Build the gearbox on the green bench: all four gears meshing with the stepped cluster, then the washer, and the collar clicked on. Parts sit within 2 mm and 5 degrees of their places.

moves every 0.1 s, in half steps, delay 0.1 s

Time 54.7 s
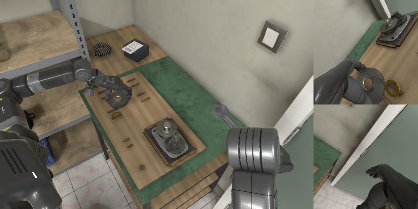C549 R562623308500600500589500545096t515488623i521606624m504606625r487607622l472604602e534617230 L461685419505600509402506480089t516506625i524402626m506402625r490458557l479459551e360648390

L584470436496496502500
L586470438498496500500
L588472436498496500500
L586472436496496500500e594462529
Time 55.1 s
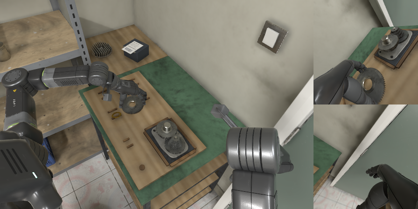C549 R562623308500600500589500545096t515488623i521606624m504606625r487607622l472604602e534617230 L479679406503600506403504477089t515506625i524402626m506402625r490458556l478458551e376642399

L588476434496496500500e598460523
L586478436498496500500e601460515
L582484438498496502500e603466509
L580484442498496502500e600468499
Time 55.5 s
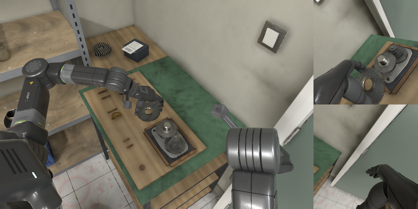C549 R562623308500600500589500545096t515488623i521606624m504606625r487607622l472604602e534617230 L497676393502600504403503474089t516506625i524402626m506402625r490458556l478458551e396634404

L568492447496496500500e586476496
L555500456496496500500
L536508471498496500500
L521508482498496500500
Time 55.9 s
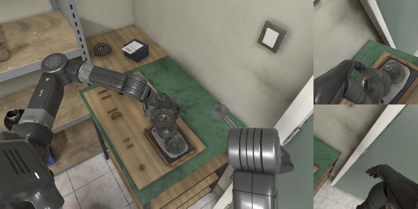C549 R562623308500600500589500545096t515488623i521606624m504606625r487607622l472604602e534617230 L511675384501600501404501472089t516506625i524402626m506402625r490458556l478458551e413629403

L507506491
hold
hold
hold
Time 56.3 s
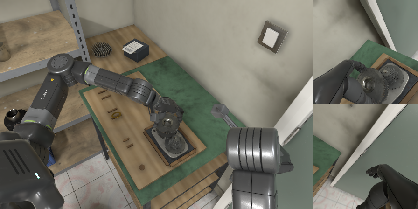C549 R562623308500600500589500545096t515488623i521606624m504606625r487607622l472604602e534617230 L515677381500600500405500469089t515506625i524402626m506402625r490458556l478458551e417629403

L500498496
L500500496500500502500
L500504496
L500504498
